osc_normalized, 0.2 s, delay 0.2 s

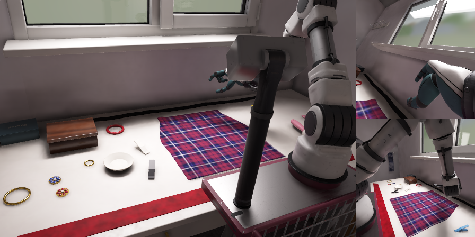R 862 -63 187, 46 62 -64, 57 34 74, 32, tips 15 15 124, 15 79 125, 6 43 74, -10 40 66. Camera -200 615 652, 80 -38 -47, -40 -92 6

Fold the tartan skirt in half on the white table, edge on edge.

[0.007, 0.018, -0.075, -0.129, -0.068, 0.159, 0.33, 0.000, 0.000, 0.000, 0.000, 0.000, 0.000, 0.000, 0.000, 0.000, 0.000, 0.000, 0.000]
